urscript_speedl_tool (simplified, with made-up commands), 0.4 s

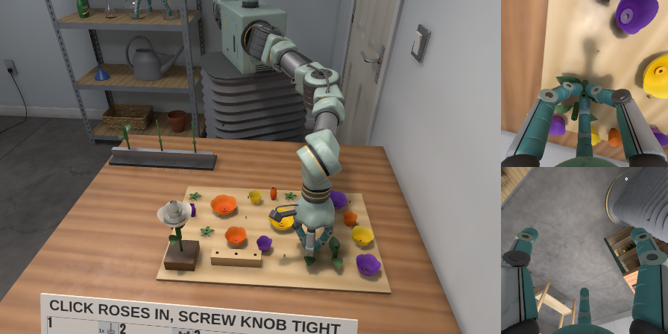R -443 328 1654, 0 100 0, 34 0 -94, 142, tips 0 -82 147, 71 41 147, -71 41 147. L 142 624 546, 3 100 -7, -71 7 70, 6, tips 0 10 146, 10 -6 146, -9 -5 146. Base. Camera 672, 0 58 81, 100 0 0

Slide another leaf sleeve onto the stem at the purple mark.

right: speedl(in_tool([0.000, 0.000, 0.000, 0.00, 0.00, 0.00]), a=5)
right: rq_move(0)
right: set_thumb([0.000, 0.000, 0.000])
right: set_index([0.000, 0.000, 0.000])
right: set_middle([0.000, 0.000, 0.000])
left: speedl(in_tool([0.005, 0.050, -0.136, -0.01, 0.00, 0.09]), a=5)
left: rq_move(255)
left: set_thumb([0.000, 0.000, 0.000])
left: set_index([0.000, 0.000, 0.000])
left: set_middle([0.000, 0.000, 0.000])
set_base([0.000, 0.000, 0.000])
